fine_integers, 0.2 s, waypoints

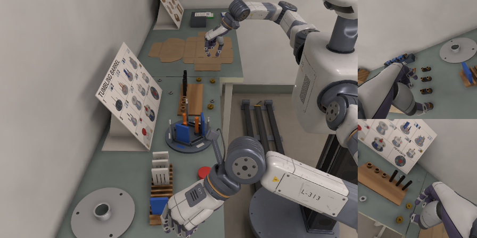R 441 -351 174, 1 0 -100, 100 0 1, 12, tips 15 28 124, 15 66 126, 7 43 74, -10 40 66, -21 39 59. L 502 530 200, 7 -1 -100, -91 -40 -6, 44, tips 15 -7 124, 15 -87 125, 6 -44 74, -10 -40 66, -21 -39 59. Base. Camera 455 856 771, 11 -77 -63, -99 -10 -5
44093,-35141,17411,22137,22201,52,1152,1500,2804,12421,1538,6582,12553,667,4331,7421,-1021,4013,6592,-2119,3922,5908,50212,52979,20038,-26032,17054,-1019,4357,1525,-661,12445,1501,-8668,12543,621,-4368,7432,-963,-4023,6581,-2146,-3924,5926,0,0,0

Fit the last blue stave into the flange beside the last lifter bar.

44109,-35150,17403,22110,22227,22,1079,1517,2790,12419,1523,6511,12548,663,4331,7389,-1030,4069,6554,-2141,3988,5837,50754,52634,17339,-26158,17068,-1006,4294,1527,-620,12443,1504,-8688,12542,623,-4370,7443,-974,-3994,6539,-2144,-3859,5941,-1,1,-1
